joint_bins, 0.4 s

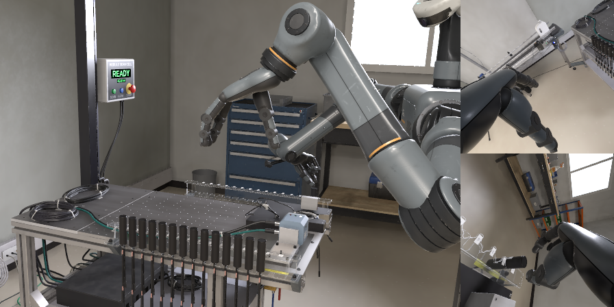R joints 57 86 -91 96 74 -106 121, 363 -566 91, -59 3 -81, -26 -95 16, 20, tips 16 21 124, 26 72 125, 6 44 66, -13 42 59. L joints 14 69 29 127 75 -105 30, 461 393 414, 0 0 -100, -100 0 0, 96, tips 17 13 122, 29 -106 123, 6 -107 125, -18 -107 121. Torso joints 712. Base. Camera 299 1212 570, 21 -95 -21, -97 -22 3

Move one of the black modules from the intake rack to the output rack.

130 132 130 132 129 124 127 69 128 128 128 128 128 128 128 128 132 128 127 131 128 128 128 128 128 128 128 255 128 128 128 128 128 128 128 128 128 128 128 128 128 128 128 128
